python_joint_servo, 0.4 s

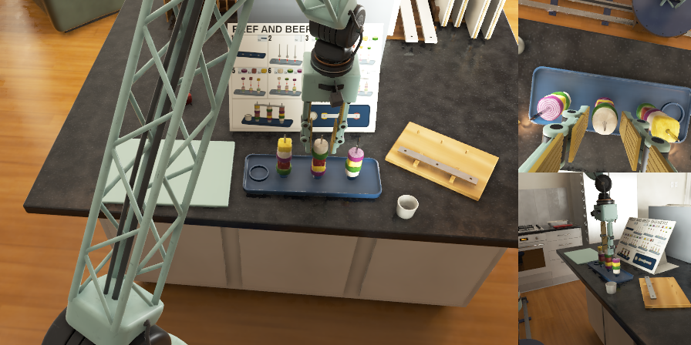R joints 28 31 112 0 37 -30, 638 -325 137, 0 0 -100, -4 100 0, 49. Torso joints 163. Camera -220 -251 1018, 65 6 -76, 9 -100 -1
arm.servo_j([0.491, 0.539, 1.960, 0.002, 0.645, -0.532])
arm.gripper.move(0.049)
torso.move(0.163)

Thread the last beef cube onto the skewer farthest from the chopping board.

arm.servo_j([0.485, 0.493, 1.937, 0.002, 0.714, -0.543])
